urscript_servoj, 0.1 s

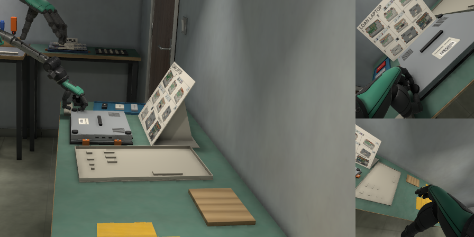R joints 8 136 40 108 121 -73 43, 438 -196 443, 0 0 -100, 100 0 0, 96, tips 15 -12 123, 21 106 124, 4 106 125, -13 107 122, -28 104 102. L joints 75 116 -90 125 68 -32 28, 368 467 39, -1 0 -100, -100 -9 1, 15, tips 17 -26 106, 17 -69 108, 7 -43 74, -10 -40 66, -21 -39 59. Torso joints 213. Base. Camera 906 -1664 658, -4 96 -27, 99 6 8
servoj([0.1309, 2.3771, 0.7034, 1.8768, 2.1178, -1.2758, 0.7515]) # right
rq_move(0) # right
set_thumb([0.015, -0.012, 0.123]) # right
set_index([0.021, 0.106, 0.124]) # right
set_middle([0.004, 0.106, 0.125]) # right
set_ring([-0.013, 0.107, 0.122]) # right
set_little([-0.028, 0.104, 0.102]) # right
servoj([1.3138, 2.0184, -1.5720, 2.1853, 1.1877, -0.5659, 0.4865]) # left
rq_move(214) # left
set_thumb([0.017, -0.026, 0.106]) # left
set_index([0.017, -0.069, 0.108]) # left
set_middle([0.007, -0.043, 0.074]) # left
set_ring([-0.010, -0.040, 0.066]) # left
set_little([-0.021, -0.039, 0.059]) # left
set_torso([0.213])
set_base([0.000, 0.000, 0.0000])

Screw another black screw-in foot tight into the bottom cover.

servoj([0.1306, 2.3772, 0.7036, 1.8759, 2.1179, -1.2756, 0.7510]) # right
servoj([1.3723, 1.9912, -1.6172, 2.2689, 0.8372, -0.7746, 1.0631]) # left
rq_move(213) # left
set_thumb([0.017, -0.025, 0.106]) # left
set_middle([0.007, -0.043, 0.073]) # left
set_little([-0.021, -0.040, 0.059]) # left
set_base([0.000, 0.000, -0.0001])
